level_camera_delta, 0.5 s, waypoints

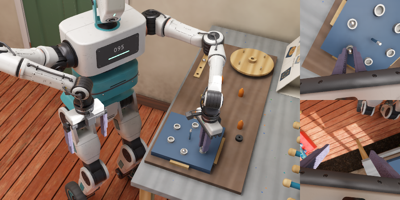R -187 1132 981, 0 100 0, 79 0 61, 128. L 263 1241 1062, -1 100 0, -37 0 93, 18. Base. Camera 1312, 3 68 73, 100 -4 0

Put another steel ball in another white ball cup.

R501500500 L500506500499501499514 B500500500
